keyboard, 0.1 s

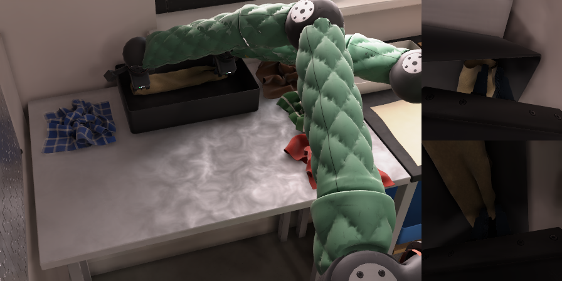R 18 915 1389, -18 80 57, -23 -60 77, 14. L -221 914 1316, -17 80 57, -23 -60 77, 14. Camera 943, 0 66 75, 100 0 0

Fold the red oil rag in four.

R> d1 r5 s3 L> d1 r4 s3
